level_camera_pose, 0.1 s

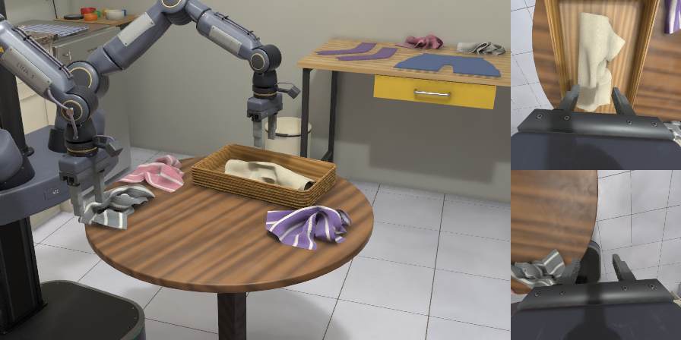R -360 599 1228, 0 100 0, -40 0 -91, 62. L 26 597 1637, 0 100 0, -54 0 -84, 61. Camera 731, 0 39 92, 100 0 0
R410650557500600500460500409062 L507649659500600500446500416061

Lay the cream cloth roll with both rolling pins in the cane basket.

L507651660500600500446500416064
